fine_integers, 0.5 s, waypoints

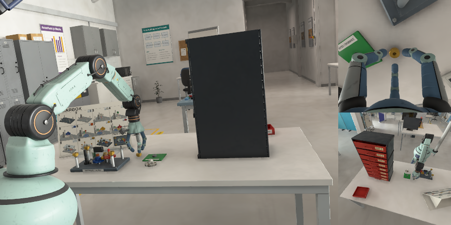R 572 159 40, 0 0 -100, 55 84 0, 39, tips 0 -28 146, 24 14 147, -24 14 147. Base. Camera -524 -1008 472, 75 64 -16, 63 -77 -12
57227,15937,3963,-8981,-30099,16,3944,0,-2765,14630,2432,1375,14661,-2351,1441,14661,0,0,0

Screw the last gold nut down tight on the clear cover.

57119,15863,1843,-8881,-30168,141,3920,0,-2724,14663,2438,1387,14656,-2404,1533,14680,-7,-7,0
